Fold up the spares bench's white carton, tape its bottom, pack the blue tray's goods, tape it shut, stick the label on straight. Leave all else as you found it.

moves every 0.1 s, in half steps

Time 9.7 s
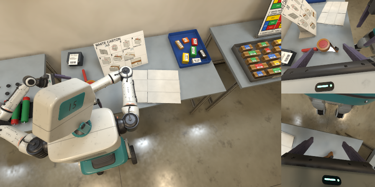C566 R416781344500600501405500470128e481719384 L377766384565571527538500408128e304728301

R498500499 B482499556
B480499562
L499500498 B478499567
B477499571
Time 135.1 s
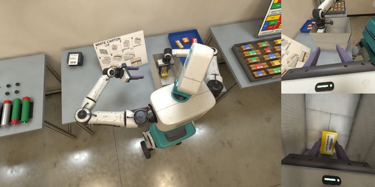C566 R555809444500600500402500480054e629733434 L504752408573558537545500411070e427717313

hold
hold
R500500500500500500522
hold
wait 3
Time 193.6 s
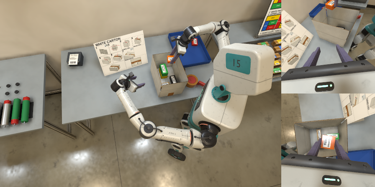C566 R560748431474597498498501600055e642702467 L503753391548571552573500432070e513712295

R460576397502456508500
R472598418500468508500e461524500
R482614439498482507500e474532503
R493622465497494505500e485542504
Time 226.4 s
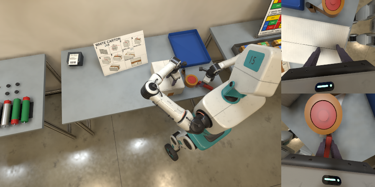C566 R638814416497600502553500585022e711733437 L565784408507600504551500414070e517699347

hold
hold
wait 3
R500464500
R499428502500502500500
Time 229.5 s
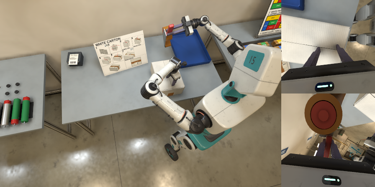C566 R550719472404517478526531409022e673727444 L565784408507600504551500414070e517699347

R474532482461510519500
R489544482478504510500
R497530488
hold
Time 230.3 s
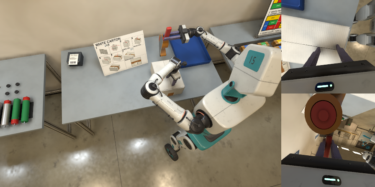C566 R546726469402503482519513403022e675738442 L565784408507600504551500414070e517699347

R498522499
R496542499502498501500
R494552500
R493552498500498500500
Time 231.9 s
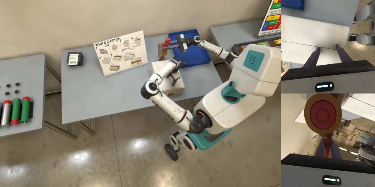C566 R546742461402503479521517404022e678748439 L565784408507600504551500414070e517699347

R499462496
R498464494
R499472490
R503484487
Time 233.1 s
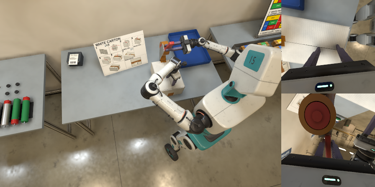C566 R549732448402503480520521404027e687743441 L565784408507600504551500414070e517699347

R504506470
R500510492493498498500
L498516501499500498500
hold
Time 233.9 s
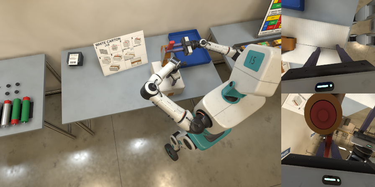C566 R550731444402502479521518404022e688742441 L564784408509599505549500413069e516700346

L467500507511516470500
L455498510514518465500
L453498510514520465500
L455498510514520465500
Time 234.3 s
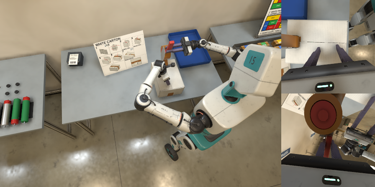C566 R550731444402502479521518404022e688742441 L556782410536593511535498407069e507710333

L458496507514518465500
L458496507514518465500
L463494508513518470500
L476496504509512481500
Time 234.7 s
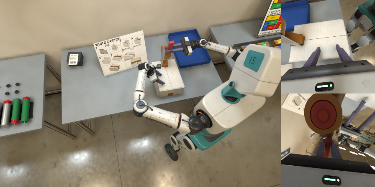C566 R550731444402502479521518404022e688742441 L547781411559579513522500403069e504720328

hold
hold
R500516500
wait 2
L499502502
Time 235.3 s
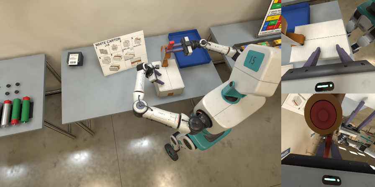C566 R550731444402502479521518404022e688742441 L547781411560579514521500402069e504721327

hold
hold
hold
L498504501
L498510501
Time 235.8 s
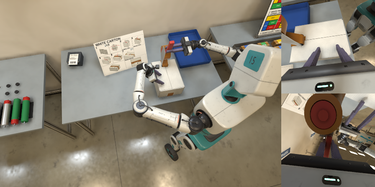C566 R550731444402502479521518404022e688742441 L547781411560579513521500402069e504721327

L501512502
L501512502
L500514500
hold
hold
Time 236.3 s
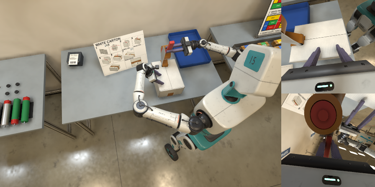C566 R550731444402502479521518404022e688742441 L547782411561578513521500402070e504722328

R497516503 L499514502
R495516503 L497514503 B498500500
R491516506 L494514508 B496500499
R490516511 L492514510 B494500498
R489516513 L491514513 B493500498
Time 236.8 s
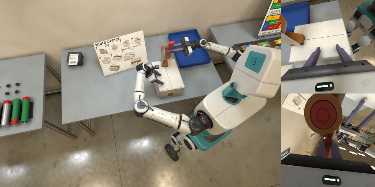C566 R550731444402502479521518404022e687742439 L547782411561578513521500402070e505722328

R486516518 L488514516 B491500497
R485516521 L487514520 B489500497
R483516521499498496500 L485514523498498501500 B487500496
R479516522 L483514523 B487500496
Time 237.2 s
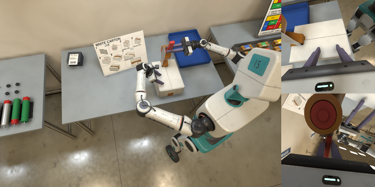C566 R550731444402502479521518404022e687743435 L547782411561578513521500402069e509722329

R478516525 L483514523501498502500 B486500496
R478516527 L484514525 B485500496
R478516527501498498500 L482514526 B484500496
R476516527 L482514526500498500500 B484500495
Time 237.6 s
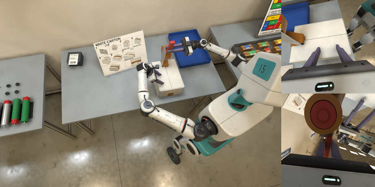C566 R551731444402502479521518404022e685743429 L547782412560579513520500402069e515723329

R476516527 L483514523 B485500495
R476516527 L486514524500498500500 B485500496
R478516525499498496500 L485514523500498500500 B485500496
R477516523 L485514521500498500500 B486500496
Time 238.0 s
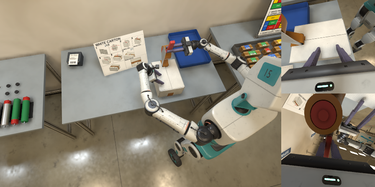C566 R551731444402502480520518404022e682742422 L547782412560579513520500402069e522723330

R479516522 L487514520500498500500 B487500496
R480516520 L488514518 B489500497
R483516515501500498500 L491514515500498500500 B490500497
R485516512499498498500 L493514512 B491500497
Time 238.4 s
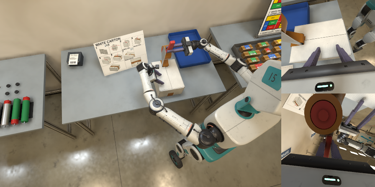C566 R551731444402502480520518404022e679740417 L547782412561579513521500402069e528723331

R487516512 L494514510 B493500498
R490516509 L497514505498498501500 B495500499
R491516505 L499514502
L499516498
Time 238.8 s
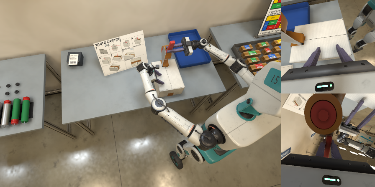C566 R551731444402502480520518404022e677739414 L547782412560579513521500402069e531724332

R494516500499498498500 L499518496
L499520498
L499522498
hold
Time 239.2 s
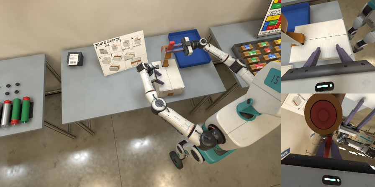C566 R550731443402503479521518404022e676739414 L547782412561578514521500402069e531724332

hold
R503508481506500500500
R507514457513502501500
R510518444515502502500 L499524496
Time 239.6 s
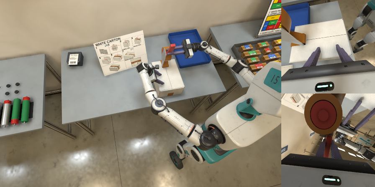C566 R552731437402502481519525405022e681741415 L547782412561578514521500402069e531724332

R511518439515500502500
R511520439513498501500
R511520439513498501500
R511522439513498501500
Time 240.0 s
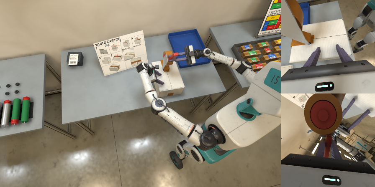C566 R554732423402502482518539410022e690744415 L547782412561578514521500402069e531724332

R511522439512498499500
R511522441512498499500
R511522441510498499500
R509524442510498499500
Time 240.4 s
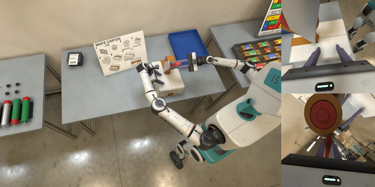C566 R557734410402502482517550415022e697743415 L547782412561578514521500402069e531724332

R510524444510498499500
R509522454508498500500
R505520465504498499500
R504518468503498497500
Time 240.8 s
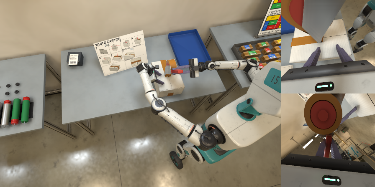C566 R559736400402502481516559421022e700740416 L547782412561578514521500402069e531724332

R504518468503500497500
R504518470502500499500
R504518470502498499500
R504520470503498497500
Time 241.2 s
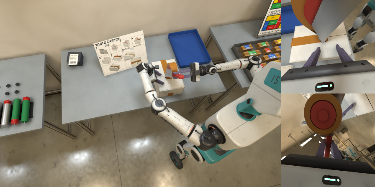C566 R561738393402501481515564425022e701733418 L547782412561578514521500402069e531724332

R504520468503500497500
R507522455506500498500e483438507
R510526444510500499500e476444504
R511528439513500501500e473458501 L499524496499500502500e497508495
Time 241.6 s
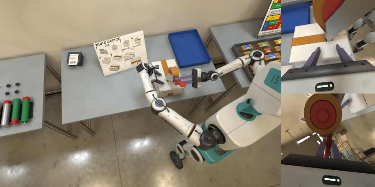C566 R563741382402501482513572432022e698721419 L547782412561578514521500402069e530724332

R511528439513498501500
R511526439512498499500
R511526439510500499500
R509526442511500501500e460494496
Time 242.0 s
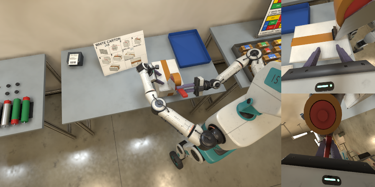C566 R566746368401501483511581442022e691716419 L547782412561578514521500402069e530724332

R509526442513498501500e457494495
R509526442513498501500e460502496
R510524446511498501500e457506493
R509518454508498500500e465508493
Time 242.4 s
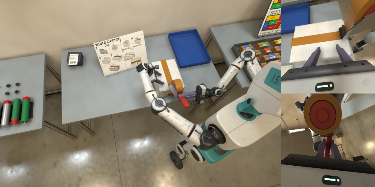C566 R569751356402501482509588453022e681716418 L547782412561578514521500402069e530724332

R503510466504498499500e473508493
R502506483e486506495
Re498502499
hold
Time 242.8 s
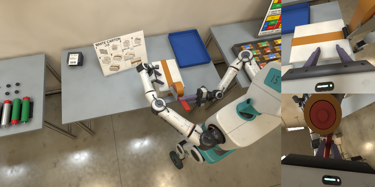C566 R569752352402501482510589455022e677716417 L547782412561578514521500402069e530724332

hold
R501504489500500500500
R504506476
R504506468502500499500
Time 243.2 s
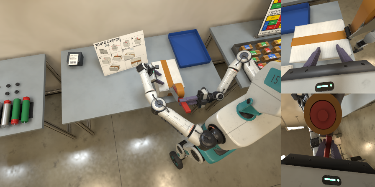C566 R570752348402502482510589456022e675717416 L547782412561578514521500402069e530724332

R503508472504500501500
R502508483e478510494
R500514494507500502500
R498516499509500502500
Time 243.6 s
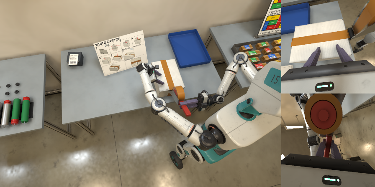C566 R571756345402502482509590458022e671720415 L547782412561578514521500402069e530724332

R497514503507500502500
R496506516
R495496526504500501500
R493498529
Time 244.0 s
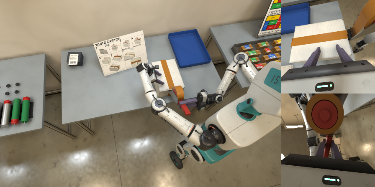C566 R570756347402502482509591459023e673721416 L547782412561578514521501402069e530724332

R492508525
R494516518e500506500 Le497508497
R497520511e495510497
R498522507e495514497
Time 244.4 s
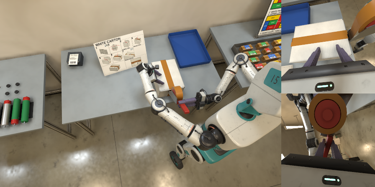C566 R570760349402501482509591459024e674723416 L547782412561578514521500402069e530724332

R497524505e495516497
R497524505e495516497
R496520507502502501500e496510499
R494500518491502498500
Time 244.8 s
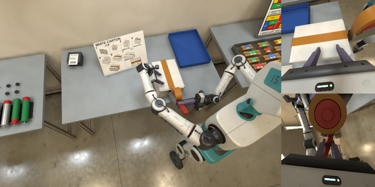C566 R570765350402501482509590457024e673727415 L547782412561578514521500402069e530724332

R493480529480500495500
R494470533474500495500
R494468531474500495500
R493474527478500495500e524484506
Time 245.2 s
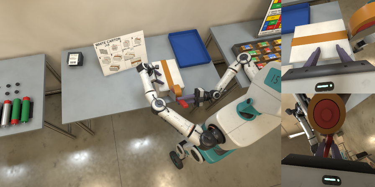C566 R569759356402502482513578439024e680724417 L547782412561578514521500402069e530724332

R494480524483500498500e518488504
R494486522487502499500e518494506
R494488518489502499500e516496504
R494488518491500498500
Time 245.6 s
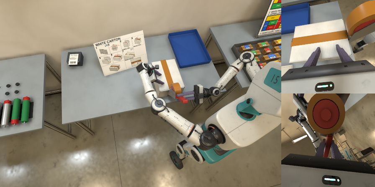C566 R568755360402502482514571431023e684722418 L547782412561578514521500402069e530724332

R496490516491500498500
R496492516494500500500
R495494514496500499500
R495494512498500499500
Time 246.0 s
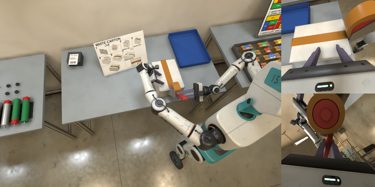C566 R567754363402503481516565426023e687722418 L547782412561578514521500402069e530724332

R496494509500500500500
R498496507
hold
hold
R504502476511500501500 L499512498
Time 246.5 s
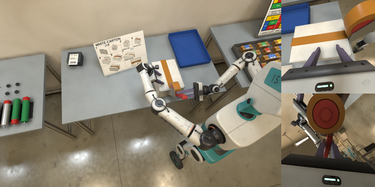C566 R567753363402503481516564425023e687722419 L547782412561578514521500402069e530724332

R509502450516500504500e464490497 L499500498
R510486446514500505500e460480496 L499484498
R508464461511500501500e474460497 L499470498499498502500
R510436485512498491500e495398491 L503466503499490502500
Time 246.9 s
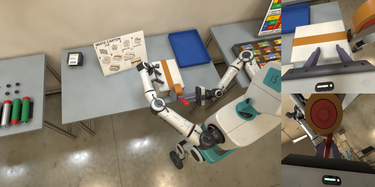C566 R569750354402503482515571431022e680717417 L547779411560579513522500402069e529722331

R515424502517494479500e525342479 L504474507499480502500
R524434514539490477500e551326459 L506482509499474504500
R537452523564484485500e567340441 L511482511499472504500
R549470537575478488500e582370435 L517484516499472504500
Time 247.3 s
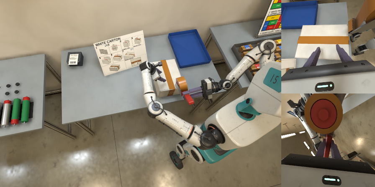C566 R574737356405524479531584455022e690682409 L549774413554581522539499408069e525718324

R558482547575476488500e588404435 L520486520501474504500
R566492553575472488500e595438444 L522490521501474502500
R574502559573470487500e595470454 L522492521501472502500
R582512565571466487500e598498470 L527492524502472501500
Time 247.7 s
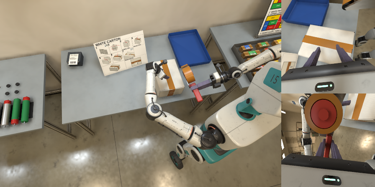C566 R589735367414545478544589513022e711668398 L554771418546582533558501418069e523715320

R588518568569462486500e595524485 L529494523502472501500
R595528578570460483500e595550498 L529494525502474501500
R597530578566458484500e587578508 L530494527504474499500
R598536580562456484500e573586510 L530496527504472499500
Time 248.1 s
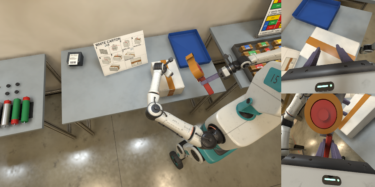C566 R610740381427565480539564566022e732680397 L560770424538582544573502432069e523711320

R599538583557454481500e558582507 L529498525504472499500
R600542581553450480500 L529496525504472499500
R600544581550448478500 L531498525506472498500
R600544579548446477500 L529498525506474498500
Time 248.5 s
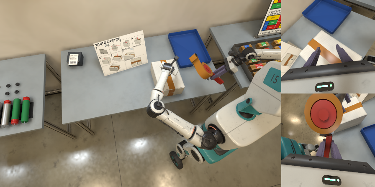C566 R632749399446583485514526596022e743694398 L567770429528580553586504450069e525706322

R597546576543444474500 L527498524505474497500
R594546574536442474500e502510499 L526496520507474496500
R591544571532440473500e501510502 L524496520507474496500
R586542566530438471500e494516510 L522496519507472496500
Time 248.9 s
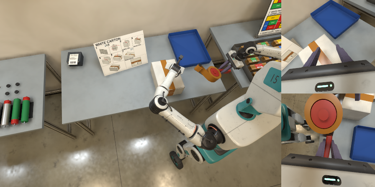C566 R653759414469595492471499596022e745697397 L573769434518577562595504468069e529701326

R581542561525438471500 L521496517507472496500
R572536553517440471500 L516494514509474495500e521478517
R559530544511446472500 L511494511509476494500e519486516
R534518528507466481500 L508496506505484497500
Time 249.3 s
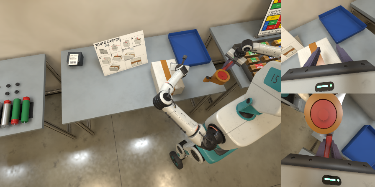C566 R667766425492600497434496575022e742699400 L576768438509573568599502485069e534696330

R511506511
R502500499498498501500 L500498500
hold
R500500500496500501500
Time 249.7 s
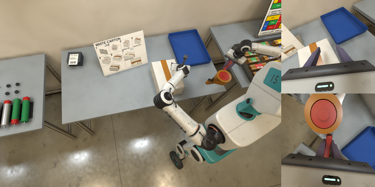C566 R670768427497600499427499568022e742699400 L577768438506572570599502490069e534696331

hold
R499498498496500501500
hold
R499496498496500501500
